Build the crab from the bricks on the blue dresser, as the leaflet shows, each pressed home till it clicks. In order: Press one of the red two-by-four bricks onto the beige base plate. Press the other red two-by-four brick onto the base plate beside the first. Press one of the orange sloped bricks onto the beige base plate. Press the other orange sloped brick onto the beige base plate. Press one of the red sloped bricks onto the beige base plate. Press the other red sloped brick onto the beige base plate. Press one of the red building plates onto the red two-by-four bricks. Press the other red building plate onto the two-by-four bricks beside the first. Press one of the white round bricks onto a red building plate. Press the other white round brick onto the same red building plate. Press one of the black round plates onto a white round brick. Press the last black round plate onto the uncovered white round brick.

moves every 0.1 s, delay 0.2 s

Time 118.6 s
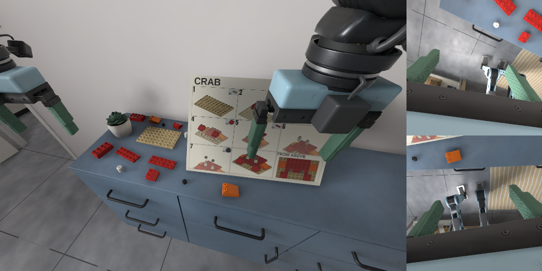C544 R534550291499600500600501494110e607510270 L413556313500600499600500494110e365521257

hold
B503503496
B509509488
B518517476
B526523467
B531527461
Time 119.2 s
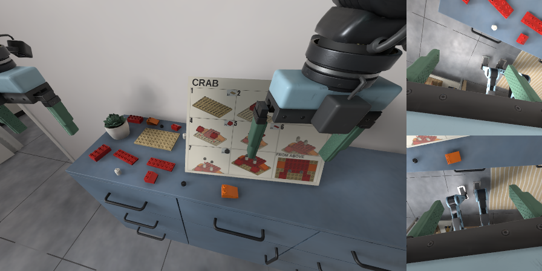C544 R534550291499600500600501494110e607510270 L413556313500600500600500494110e365521255

B531528460
B528526463
B522521471
B514513481
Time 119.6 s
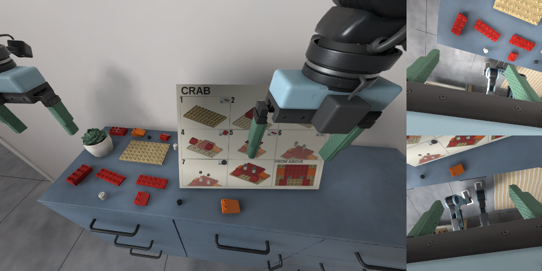C544 R534550291499600500600501494110e607510269 L413556313500600499600500495110e366521253

hold
hold
hold
hold
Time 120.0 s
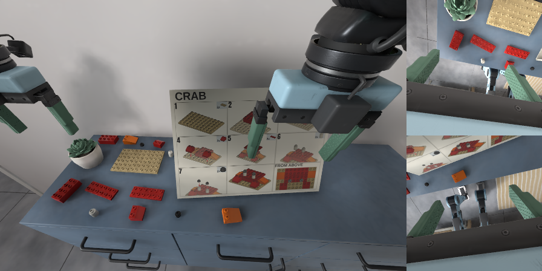C544 R534550291499600499600501494110e607510269 L413556313500600499600500494110e365521257

hold
hold
hold
R510495503 L495512497500502500487
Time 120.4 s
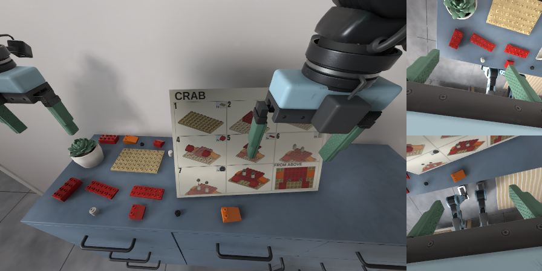C544 R534550291499600500600501494110e607510269 L413556313500600499600500494110e365521257

R522489508 L489525495500504500466
R533484512 L485535493500506500500
R540481514 L483542492500508500464
R543479514e520502482 L481545491500508500500
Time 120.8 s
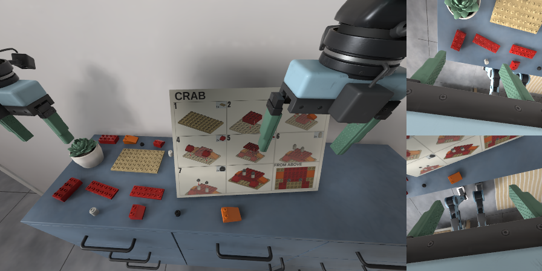C544 R540547293499600500600501494110e610510268 L410564312500600499600500490083e363524255

R542480514e516499483 L480545491501508500487
R534484511 L482546491501508500500
R523489508 L485545493500508500500
R511494505 L490537495500506500500
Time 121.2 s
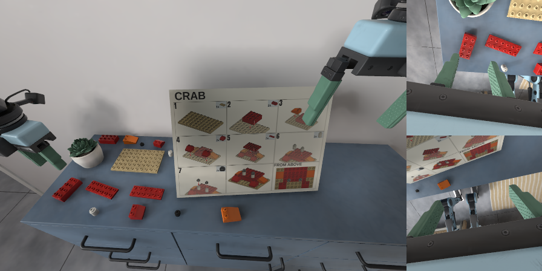C544 R560537299499600500600501494110e619512259 L401586307500600500597500477049e357535244

L495525498500504500500
R501500500 L498513499
hold
hold
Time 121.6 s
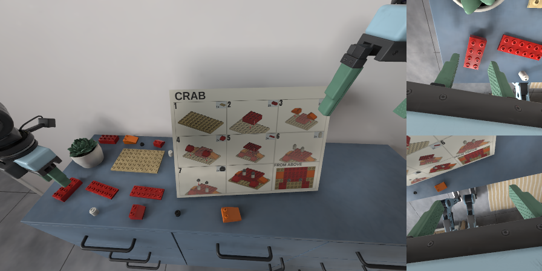C544 R563536301499600500600501494110e620512258 L398597306500600500595500470049e356538242

hold
L500508500500501500500
L500517500
L500520500e499500501
L501517500501500500500
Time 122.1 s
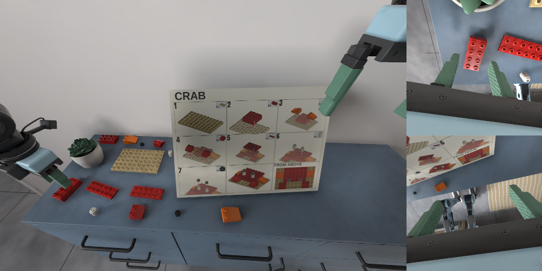C544 R563536300499600500600501494110e620512258 L398600306500600500595500469049e356539242

L500512500
L500508499
L500504500
L500503500
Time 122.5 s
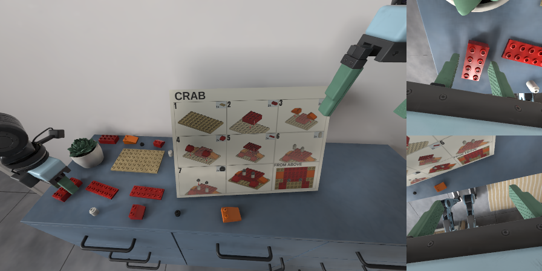C544 R563536300499600500600501494110e620512258 L398606305500600500595500469049e356540242

hold
L500500500
L500499500500500500468
hold
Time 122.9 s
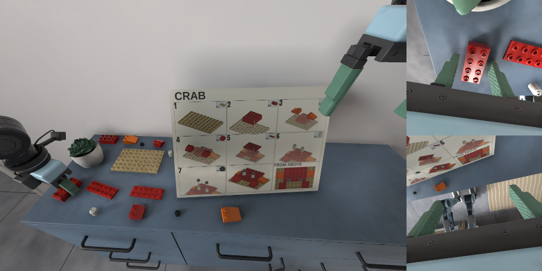C544 R563536300499600500600501494110e620512258 L398608305500600500595500469049e356540242

L500500500
hold
hold
hold
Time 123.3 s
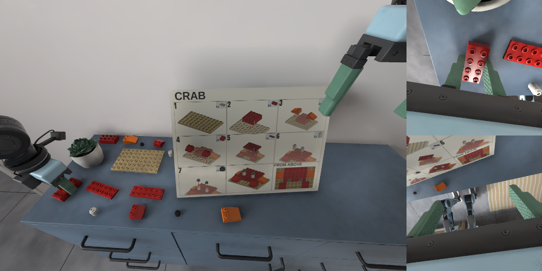C544 R563536300499600500600501494110e620512258 L398608305500600500595500469031e356540242

L500488500500502500500
L502475501500506500500
L511463506500516500500
L521458513500526501500
L532465521499531501500e516482534
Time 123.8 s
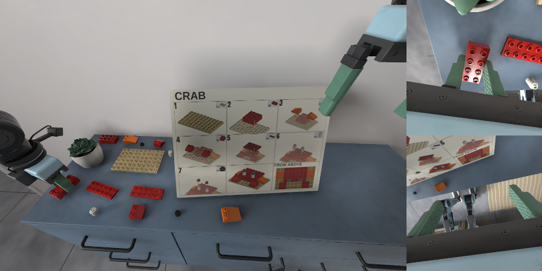C544 R563536300499600500600501494110e620512258 L398602306500600501594500466031e356539242

L540477526499531501500e522481542
L545488529500531501500e527485545
L546496530500531500500e530488543
L547503530500531499500
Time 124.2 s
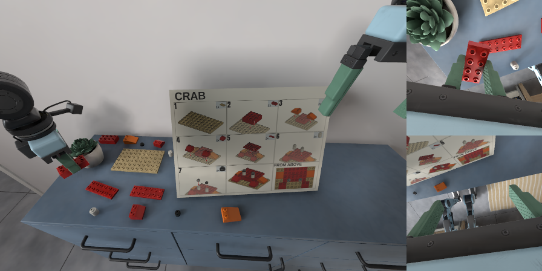C544 R563536300499600500600501494110e620512258 L411588314500600500571500429031e362532255

L546509530501531500500
L542519527501531500500
L535529524501530500500
L522530515501524500500e520511518
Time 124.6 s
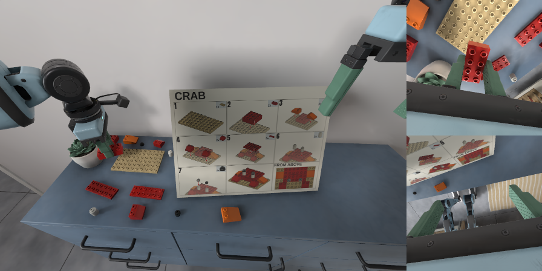C544 R563536300499600500600501494110e620512258 L431588327499600500530500405031e377529274

L509525507501516500500e509508508
L502514502500508499500
L500506500
hold
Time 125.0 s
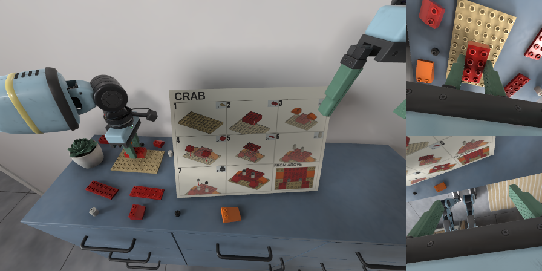C544 R563536300499600500600501494110e620512258 L442601334499600500493500400031e386534283

hold
L499503499
L499506499500501500500
L499508499
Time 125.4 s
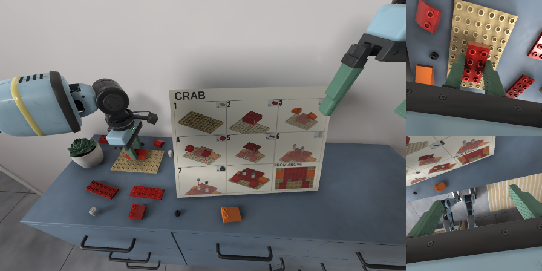C544 R563536300499600500600501494110e620512258 L442601334500600500492500400031e386534283

L499507500
L499506500
L500504500
L500504500
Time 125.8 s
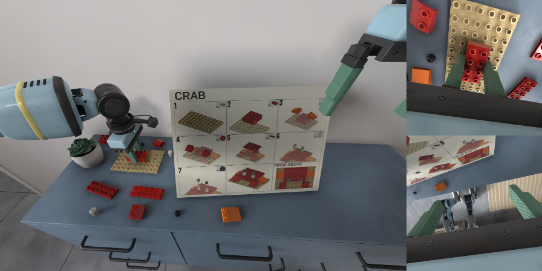C544 R563536300499600500600501494110e620512258 L442605334500600500491500400031e386535283

L500506500
L500508500
L500510500
L500512500
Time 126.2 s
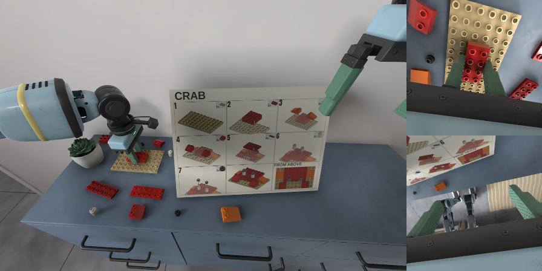C544 R563536300499600500600501494110e620512259 L442605334500600500491500400031e386536283

L500514500
L500514500
L500511500500500500500
L500506500
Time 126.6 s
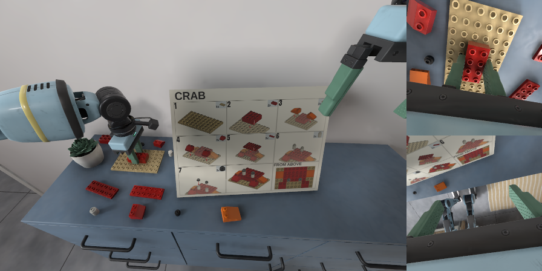C544 R563536301499600500600501494110e620512259 L442606334500600500491500400031e386537283

L500501500
L500500500
hold
hold
L500500500500500500510
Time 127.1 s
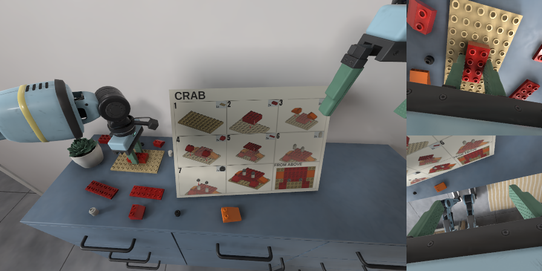C544 R563536300499600500600501494110e620512258 L442606333500600500491500400031e386537283

hold
hold
hold
hold
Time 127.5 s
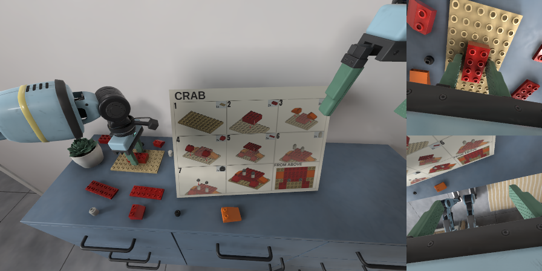C544 R563536300499600500600501494110e620512258 L442606334500600500491500400041e386537283

hold
L500490500
L498479501500497500511e499487498
L489475507500484500500
L479477513500469499515
L472484518500462498500
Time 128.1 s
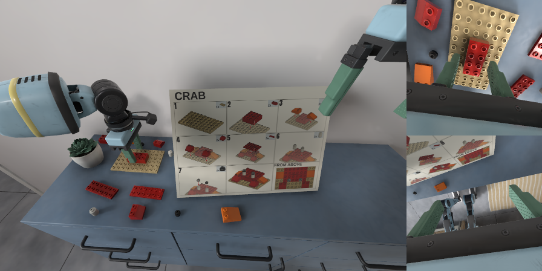C544 R563536300499600500600501494110e620512258 L441600334500600500496500400052e386534282

R499500500 L468491521501462498510
L467496522501462498500e496498497
L467498522501462498509e497497497
L467499522502462499500
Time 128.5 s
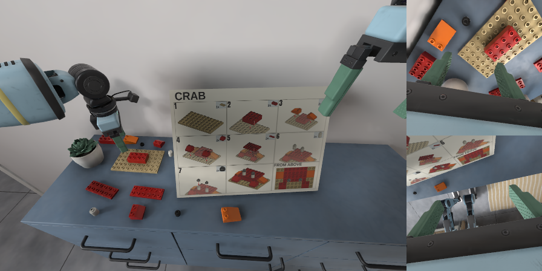C544 R563536300499600500600501494110e620512258 L428594342502600502550500413073e383533280

L466501521502462499500
L466503521502462499500
L468505521502463499500
L476507516501471500500e505503504
